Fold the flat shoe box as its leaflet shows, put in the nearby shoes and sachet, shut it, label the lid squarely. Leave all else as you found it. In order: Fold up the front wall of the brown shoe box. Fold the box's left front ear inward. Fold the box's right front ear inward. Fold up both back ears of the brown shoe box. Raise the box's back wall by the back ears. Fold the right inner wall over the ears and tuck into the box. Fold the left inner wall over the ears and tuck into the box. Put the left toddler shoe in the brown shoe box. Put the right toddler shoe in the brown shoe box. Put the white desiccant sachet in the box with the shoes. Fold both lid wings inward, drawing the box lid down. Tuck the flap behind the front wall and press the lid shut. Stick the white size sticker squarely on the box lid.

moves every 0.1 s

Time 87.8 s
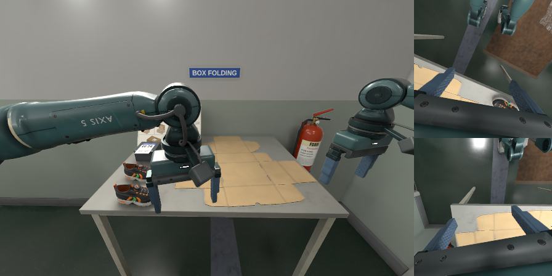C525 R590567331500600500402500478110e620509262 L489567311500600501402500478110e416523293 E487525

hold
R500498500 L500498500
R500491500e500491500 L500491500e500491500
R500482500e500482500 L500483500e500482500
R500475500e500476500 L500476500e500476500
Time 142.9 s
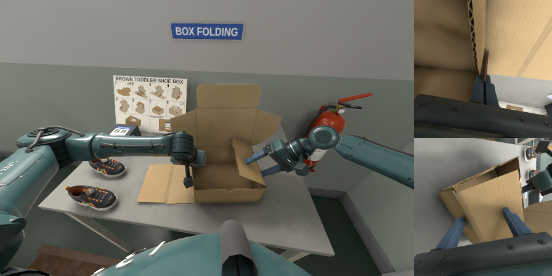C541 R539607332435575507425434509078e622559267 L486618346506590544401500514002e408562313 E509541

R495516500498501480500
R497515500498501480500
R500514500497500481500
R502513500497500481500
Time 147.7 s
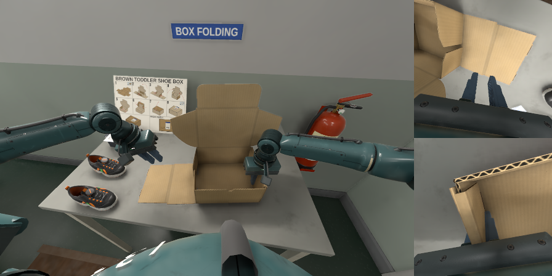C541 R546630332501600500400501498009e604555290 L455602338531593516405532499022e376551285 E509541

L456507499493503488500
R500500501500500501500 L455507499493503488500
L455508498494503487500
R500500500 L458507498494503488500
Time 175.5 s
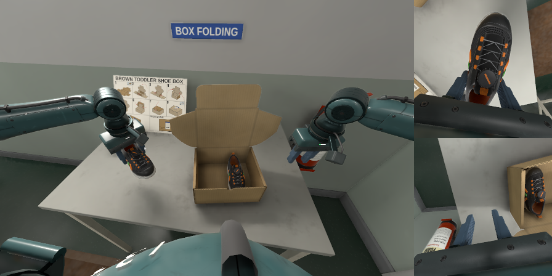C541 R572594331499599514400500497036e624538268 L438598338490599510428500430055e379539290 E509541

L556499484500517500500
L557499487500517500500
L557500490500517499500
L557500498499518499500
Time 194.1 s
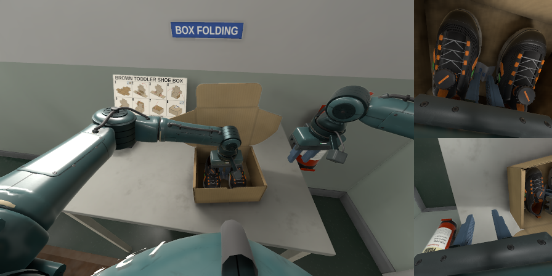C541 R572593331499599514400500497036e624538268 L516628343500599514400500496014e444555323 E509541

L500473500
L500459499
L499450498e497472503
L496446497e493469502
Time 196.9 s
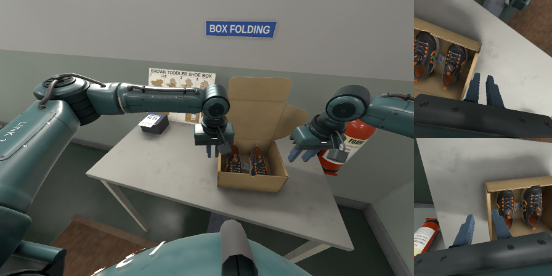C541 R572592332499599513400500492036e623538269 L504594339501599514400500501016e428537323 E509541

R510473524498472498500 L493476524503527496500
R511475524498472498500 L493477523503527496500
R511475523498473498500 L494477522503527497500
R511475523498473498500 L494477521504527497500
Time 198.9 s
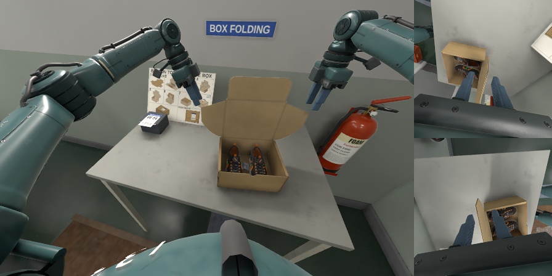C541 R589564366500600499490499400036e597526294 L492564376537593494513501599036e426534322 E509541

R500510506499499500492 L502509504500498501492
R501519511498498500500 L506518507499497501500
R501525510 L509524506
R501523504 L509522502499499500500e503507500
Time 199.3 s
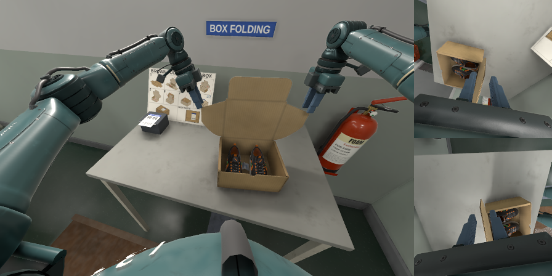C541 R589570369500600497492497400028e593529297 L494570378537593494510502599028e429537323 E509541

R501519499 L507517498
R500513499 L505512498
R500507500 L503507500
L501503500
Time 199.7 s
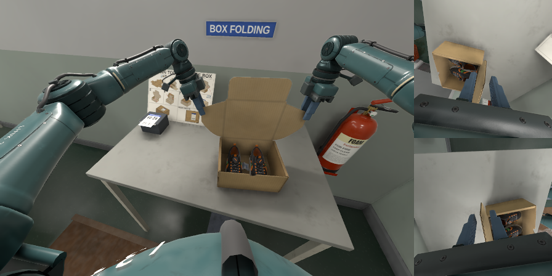C541 R589577369500600497492497400028e595532296 L496576378537593494510503599028e429539323 E509541

hold
hold
R499500499500501500472 L500499500500500500472
R500500498500502500500
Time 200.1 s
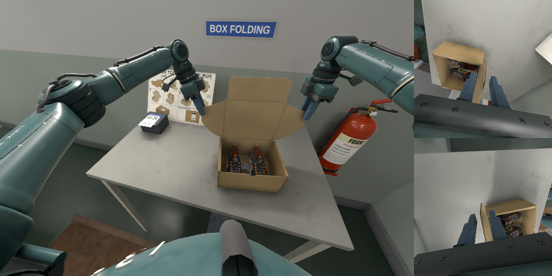C541 R589577369500600497492497400022e595532296 L496576377537593494510502599023e429539323 E509541

hold
hold
hold
R499500499500501500500 L500500500500498500500
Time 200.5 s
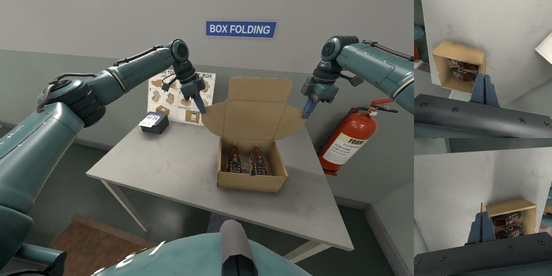C541 R589577369500600498490498400002e596532296 L496576377537593494510502599002e429539323 E509541

R499500495500508500500e507497495 L500499495500492500500
R498500490500515500500 L500499489500484500500
R495500484500523499500 L502499483500476500500
R493500480500529499500 L503499480500471500500
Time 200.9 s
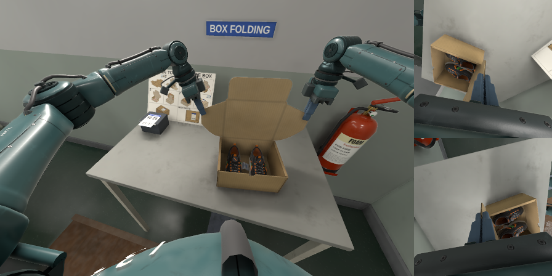C541 R589577366500600498476498403002e601531292 L496576375537593501494502600001e422539321 E509541

R489501476502532500500 L506499475502468500500
R487502474505534500500e527499476 L509500472505467499500e479491493
R484502476505535500500 L512501473505467499500e489488495
R483502480503534501500 L514501476502467498500
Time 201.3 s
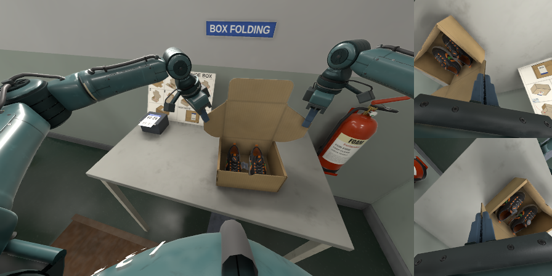C541 R583577355500600504430503428002e612531284 L499576363531592525445496583001e414536319 E509541

R481503484502534501500 L517502480501467498500
R480503487502534502500 L519502482501466497500
R479503488503534502500 L520502484502467497500
R478504489504534503500 L521503485503467497500
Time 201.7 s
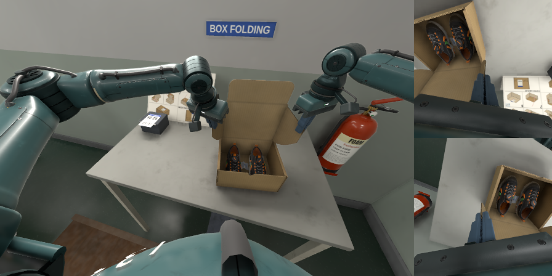C541 R575578349501600508405503469002e614532281 L506577355518590541412496548001e422533321 E509541

R478506491506532503500e504499495 L520505487505468496500
R480507492508529503500 L519507487506471495500
R485510491510523503500 L514509487508478495500
R490513489513516502500 L509512486511485496500e521501502
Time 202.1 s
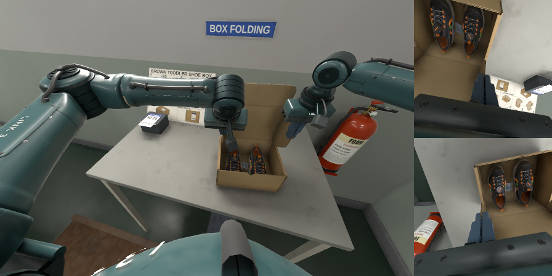C541 R567580346502599516400501506002e616532279 L513579351506585553401499513001e435533324 E509541

R494517486517509500500 L503517485516492496500
R498521484520503499500 L500520484519497497500
R501524485521500498500 L497523484520500498500
R502525486521499497500 L497523486520500499500
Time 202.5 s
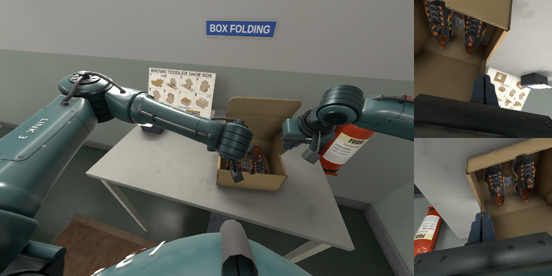C541 R565588339505590544401498515002e623537270 L514587344505566575400503505001e441536324 E509541

R503524489520498497500 L496523489519501500500
R503521491517498497500 L496520492516502501500e516512501
R503513495509499498500 L497512495509502501500e510505500
R502505498504500499500
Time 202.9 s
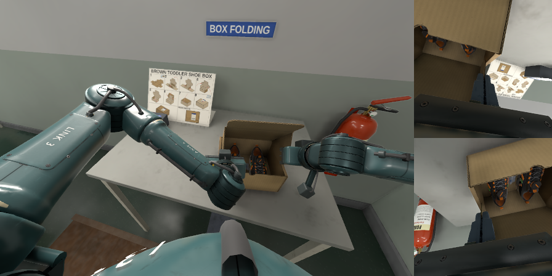C541 R565596335506577564401499511002e627544263 L513596340508546588400501509001e447542324 E509541

hold
hold
hold
hold
R501501501500501500540
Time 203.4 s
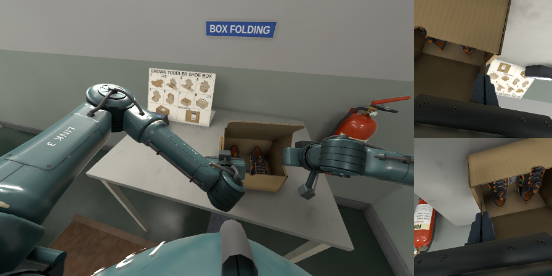C541 R566596335506577564401499510002e627544263 L513596340508546588400500509001e447542324 E509541

R501501501500501500540
R501501500500500500540
R500500500501500500540
R500500500501500500536
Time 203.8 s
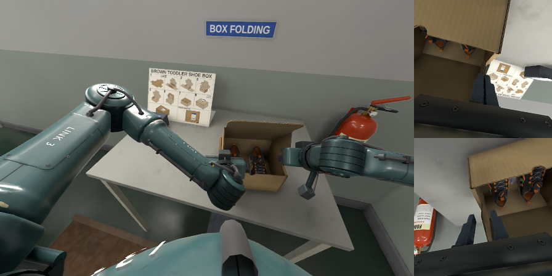C541 R566597335507577564401499511030e627544262 L513596340508547588400501509001e447542324 E509541

hold
hold
hold
R500499499
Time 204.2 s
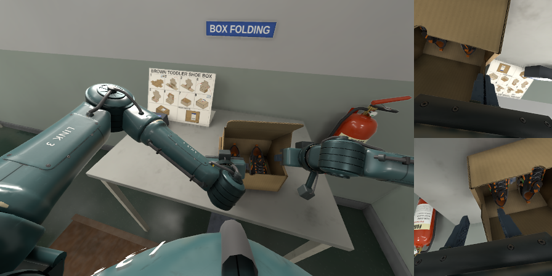C541 R566597335507576564401499511057e627544262 L513596340508547588400501509001e447542324 E509541

R499493494
R498487489
R499483487
R501483487499498500500
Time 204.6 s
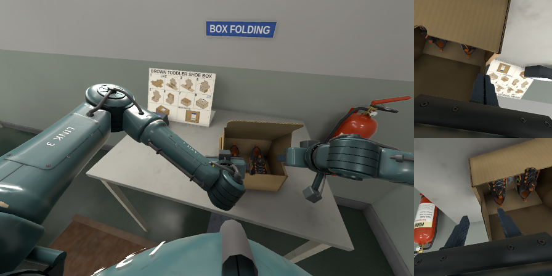C541 R565592331506576564401499511057e628543260 L513596340508547588400501509001e447542324 E509541

R512482488497487495500
R524482489496475490500
R529480491495468487500
R526480495494467486500
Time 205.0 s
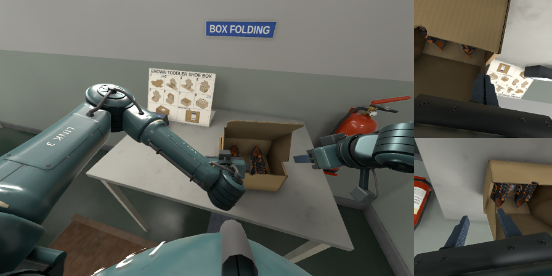C541 R573585327497579561402511481057e632540245 L513596340508547588400501509001e447542324 E509541

R516477505494467486500
R507475514494466486500e498487508
R502474519494466486500
R501474520495467486500
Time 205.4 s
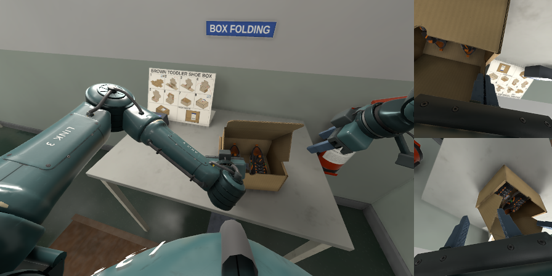C541 R578573332486587548430526433057e632535245 L513595340508547588400500509001e447542324 E509541

R502474519495467486500
R502473519495467486500
R497474519495472488500
R492476519496476490500
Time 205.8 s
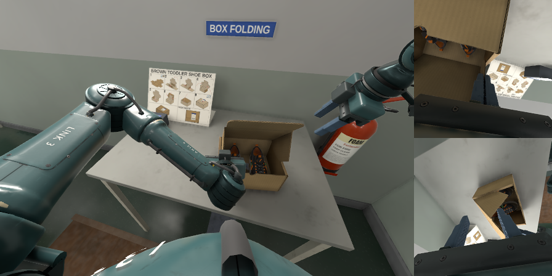C541 R578562340484593534470529409057e628529258 L513595340508547588400500509001e447542324 E509541

R488477519497480492500
R485479518498484493500e481482528
R472488513499490496500
R459499507
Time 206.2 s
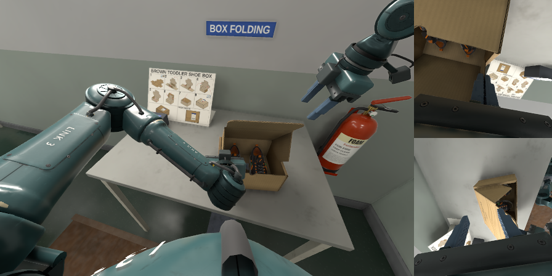C541 R571555346485595529490528404057e620523270 L513596340508547588400500509001e447542324 E509541

R455510500
R460516495
R475518487499500500500
R489518482498500500500e503502497
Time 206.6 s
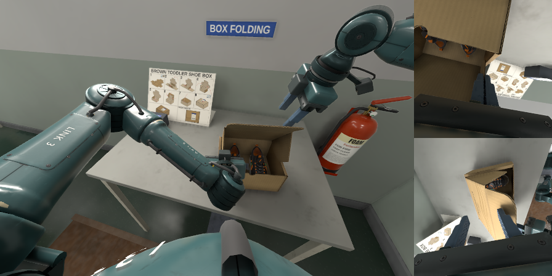C541 R555561343486595528491527404057e616523276 L513596340508547588400501509001e447542324 E509541

R497519482
R499522485
R499526491501500500500
R500527496503500500500
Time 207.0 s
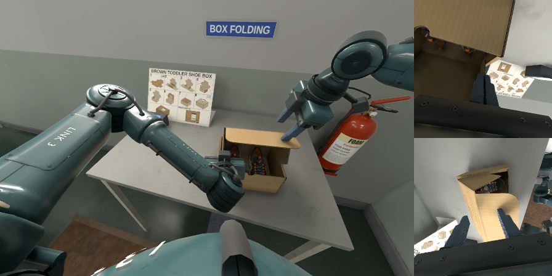C541 R554568338486595528491527404057e618525274 L513596340509545589400501509001e447542324 E509541

R501525501506500500500
R501522504508500499500
R502520508
R502520511499500500500
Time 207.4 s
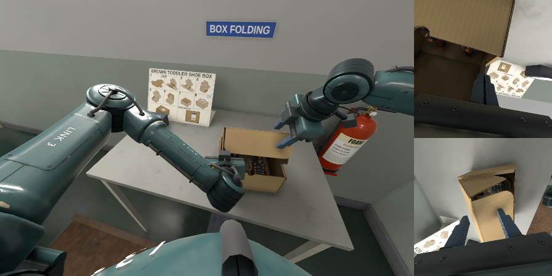C541 R554577341486592536491535407057e620529272 L513596340509545589400501509001e447542325 E509541

R503518513492500501500
R503516513488500501500
R502514512483500502500e484499520
R502512511480500502500e480501524
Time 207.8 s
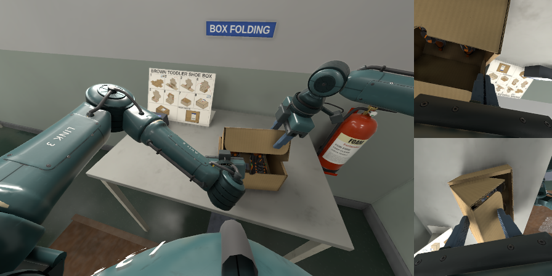C541 R555582345485597518490516402058e616530279 L513596340507547588400500508001e447542324 E509541

R501508508481500502500e481501521
R501509504483500502500
R501508501489500501500
hold
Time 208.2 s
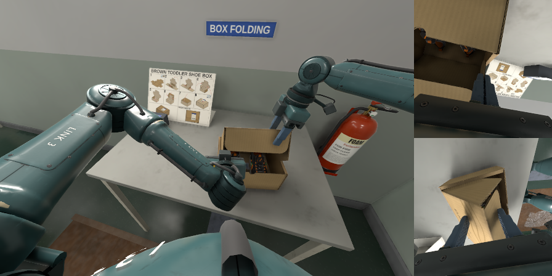C541 R555583347483599500490498400058e609530286 L513596340507547588400500508001e447542324 E509541

hold
R501506499
hold
R501506499498500500490 L501499500500500499528
R501506500498500500490
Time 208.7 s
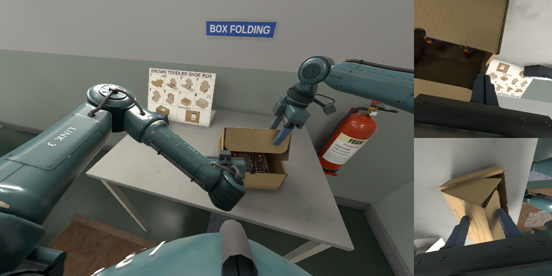C541 R555583347483599499490498401053e609530286 L513596340507546588400500508005e448542324 E509541

R500505501499500501492 L500499499
L499497493
R501504500500500500500 L498494487
R501509496505500499500 L499491480
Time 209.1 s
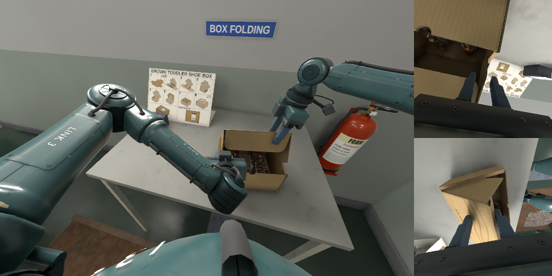C541 R555584347483599500490498400045e609531286 L513594337507546588400501508029e448542324 E509541

R501515492511500499500 L495490479500501502500
R501520489516500499500 L483494487502505510500e496489500
R501523488518501499500 L469501500505509518500e486478500
R501524488519501499500 L463506514507512523500
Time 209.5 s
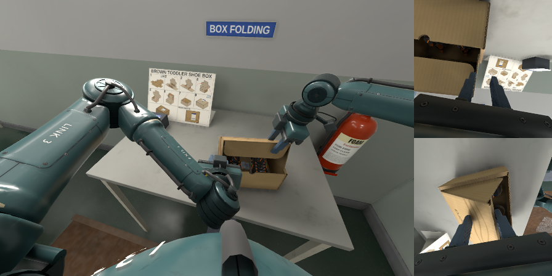C541 R555590343485597521490519402046e616533279 L506592332507544589402488514029e446537324 E509541

R501525489519500499500 L465507523507512524500
R501524491518500499500 L469506528507512524500
R500521494516500499500 L472506528507511522500e483477495
R500513496509500500500 L482504519504507514500
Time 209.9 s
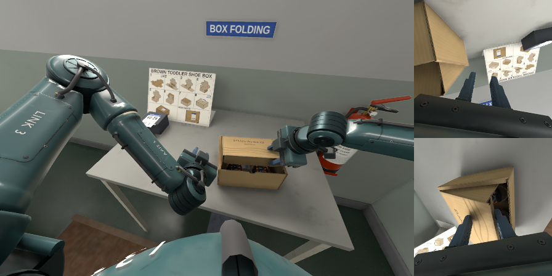C541 R555599339486588546491545411045e623539270 L492594343509537592416454527029e437528323 E509541

R500506498503500500500
L500500501500500501500
hold
R501502500498500500532 L498501502500501501500
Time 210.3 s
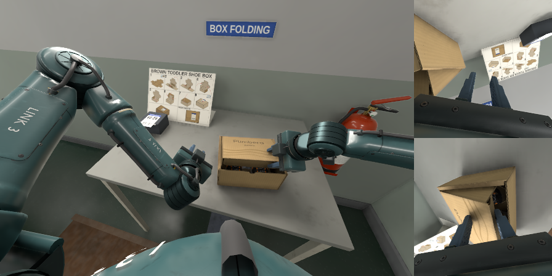C541 R554601339486586549491548413046e623540269 L491595345509537593419449528029e436526322 E509541

R501504497492499500500 L487502513502504508500e480503498
R501505495485499500500 L475503524505508516500e460507495
R500503496480499500500 L464504530506509517500e445511489
R500501496477499501500 L459503530505508515500e440509483
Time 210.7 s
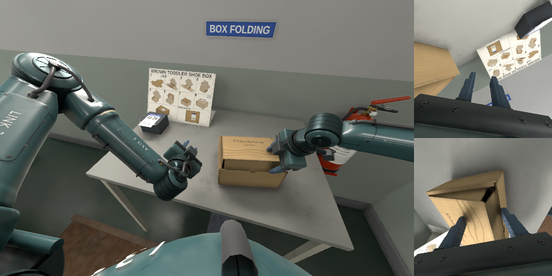C541 R555602337486593533492532406075e621538273 L482596353512534593431435532029e422528320 E509541

R499502496476500502500 L458500530504507514500e437511476
R499505496478500503500 L459499529504507513500e440513471
R499509497482500502500 L458501529504506513500e445515468
R499511498486500501500 L458501529504506513500e451514466
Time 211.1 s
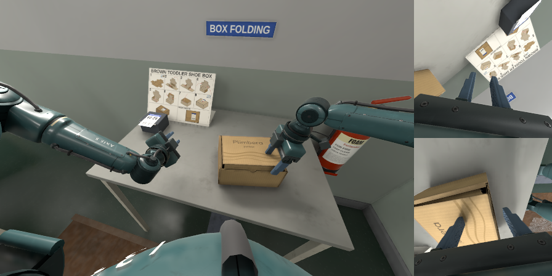C541 R555604336483598503492502400078e616538280 L465596365514531594448421534029e398533309 E509541

R499511498492500501500 L458501528504507514500e458515465
R500510499 L458501528504507514500e465517466
R500509499 L458500528504507513500e471517468
R500504500 L458500529504507513500e476516471
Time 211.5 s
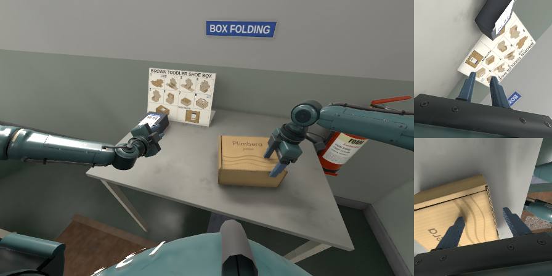C541 R555607335482598497492495400077e614540282 L447596377518529594468411533029e382540295 E509541

R500490500e500502501 L458501528504507513500e483514476
R500478500e500488499 L459501528504506513500e489509483
R500479500 L458500528504506513500
R500491500 L459501528504507513500
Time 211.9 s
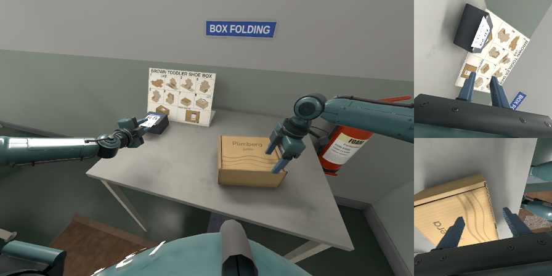C541 R555601335482598497492495400078e614536281 L430596389521527594488405529029e377544287 E509541

L459501528504507513500
L463501526503506512500
L475501516502503508500
hold
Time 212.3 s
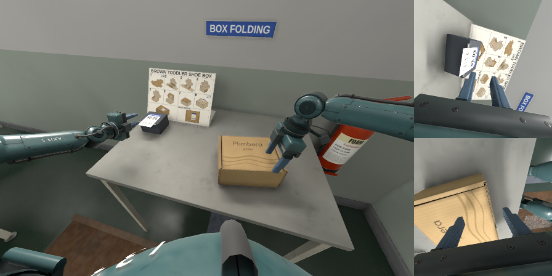C541 R555601335482598496492495400078e614536281 L416597399525526593506403525029e377546286 E509541

L500500501500500500500
hold
hold
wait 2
L501500500
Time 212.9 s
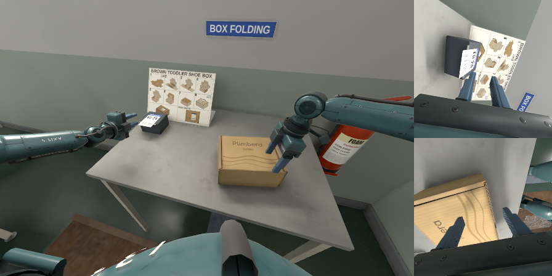C541 R555601335482598497492495400078e614536281 L415597399524526593506403525029e377546287 E509541

hold
L501500500
hold
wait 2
R505499511498514498462 L500519502504500499500e506512508
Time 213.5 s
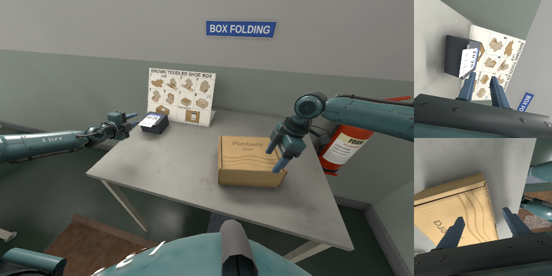C541 R555601336482598497490495401078e614536281 L416597399524525594506403525029e377546287 E509541

R509498522497528496500 L500538505508501499500e513524516
R511498528496535495500 L503545512508502498500
R512498527496536495500 L505536519508501498500
R512497526497536495500 L507521521505500498500
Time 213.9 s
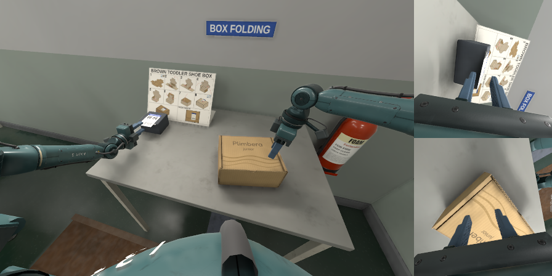C541 R559600347488599499444492418043e610535286 L417613405527514595504401513029e384557295 E509541

R512497526497535495500 L507510520503500499500
R511497526497535495500e483494514 L503502514
R512498526496535495500e481495514
R511498526497535495500e479497515
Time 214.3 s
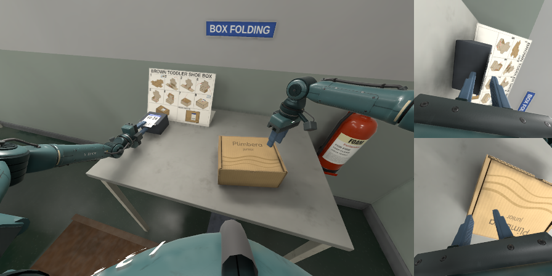C541 R564599358495600498410494456040e603533291 L419614410527512596503401511029e390561300 E509541

R512498525497535495500e477501517
R511497525497535495500e475500516
R511498523497533496500
R506499515498521497500
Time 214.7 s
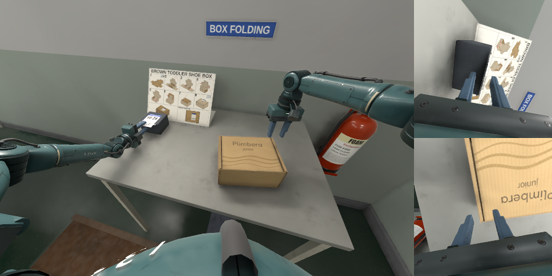C541 R568598366499600495400499498040e593534298 L419614410527512596503401512029e390561300 E509541

R503500506499508499500
hold
hold
L500500500500500500470
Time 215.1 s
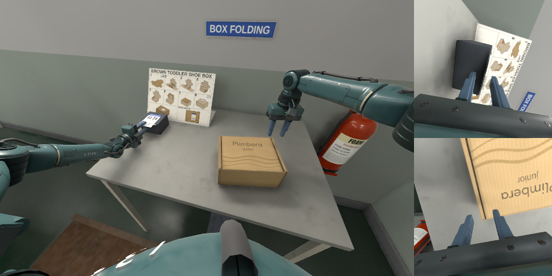C541 R569598368500600495400500506040e591535299 L419614410527512596503401512029e390561300 E509541

hold
hold
hold
hold
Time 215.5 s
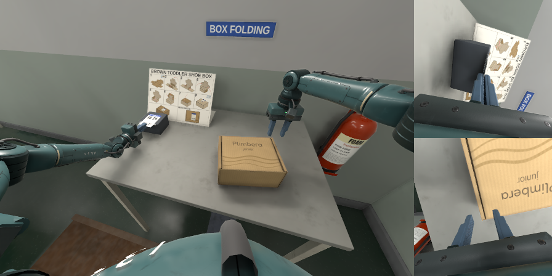C541 R569598368500600495400500505040e590535299 L419613410527511596503401510000e390561300 E509541

hold
hold
hold
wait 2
L500504499
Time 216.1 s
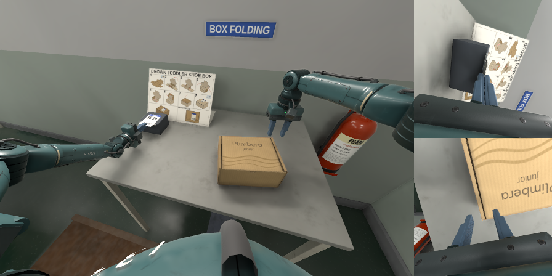C541 R569598368500600495400500505040e591535299 L419613410527510596502400510000e390561300 E509541

L499496498
L499485496497500501500
L499467492
L501456488
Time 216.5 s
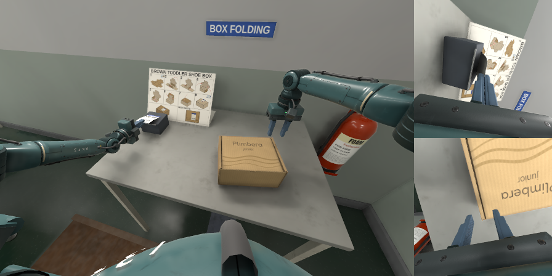C541 R569598368500600495400500505040e591535299 L418604408526513596503401512000e385556297 E509541

L513457485
R500500500 L527464482500499500500e488479488
L540475479e496481498
L546486478499498500500
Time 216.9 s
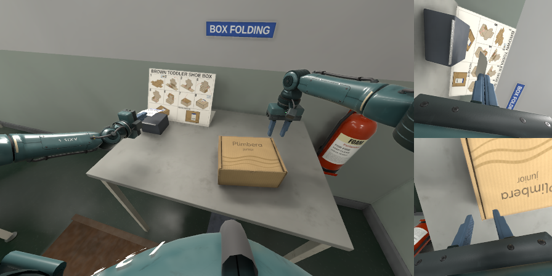C541 R569598368500600495400500505040e591534299 L430591400525513596503401513000e380548291 E509541

L550494477499498500500
L550496478499497501500
L549496478
L550495478500498500500e518498521
